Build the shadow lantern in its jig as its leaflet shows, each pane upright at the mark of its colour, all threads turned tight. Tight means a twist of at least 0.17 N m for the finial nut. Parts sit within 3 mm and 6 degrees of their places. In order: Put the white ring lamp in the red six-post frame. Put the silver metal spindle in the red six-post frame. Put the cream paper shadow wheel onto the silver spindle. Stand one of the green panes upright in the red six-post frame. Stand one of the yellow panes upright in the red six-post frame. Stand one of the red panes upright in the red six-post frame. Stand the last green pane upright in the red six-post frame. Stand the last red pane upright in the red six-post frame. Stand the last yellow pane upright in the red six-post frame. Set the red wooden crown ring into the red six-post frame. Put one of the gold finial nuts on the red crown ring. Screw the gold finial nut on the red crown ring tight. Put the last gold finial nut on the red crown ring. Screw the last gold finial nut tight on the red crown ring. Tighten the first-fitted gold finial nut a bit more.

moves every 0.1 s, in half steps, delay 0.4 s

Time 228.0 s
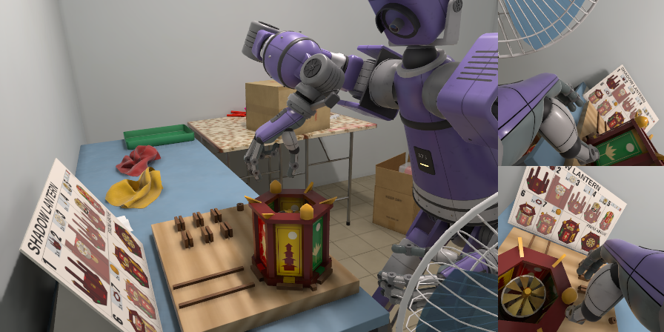C519 R508565434500600500400500490051t515516625i523582625m506581625r490540566e507499505 L555591385417507556555489583070t515496624i521411626m504411625r488410622e671583418

R500500502500464498500t500502500i500496500m500496500r500500501
R500500500500464498500t500503500i500499500m500499500
R500500500498464500500t500507499i500497500m500497499r500500498e503508538
R500500500498464500500t500501500i501500500m500499500r500500499
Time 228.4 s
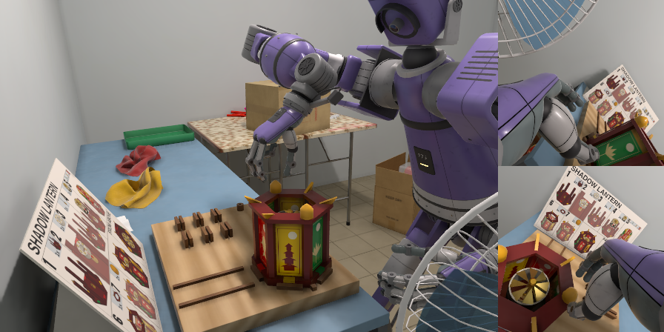C519 R508565434500600500407500464041t515520624i523576625m506576625r490540565e506501513 L555591385417507556555489583070t515496624i521411626m504411625r488410622e671583418

R502500500500464500500t500504500i500497500m500497500
R502498500500466500500t500497500i500499500m500500501r500500501
R500500500500470500500t500497500
R500500500500478498500m500501500
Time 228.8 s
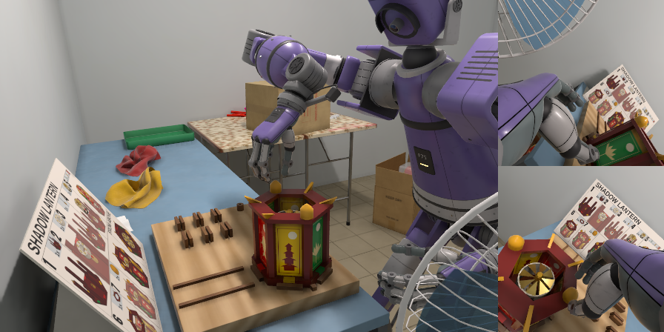C519 R508565434500600500421500439032t515525624i523572625m506572625r490540565e507504522 L555591385417507556555489583070t515496624i521411626m504411625r488410622e671584418

R500502500500486498500
R500510500
R500518500
R500522500
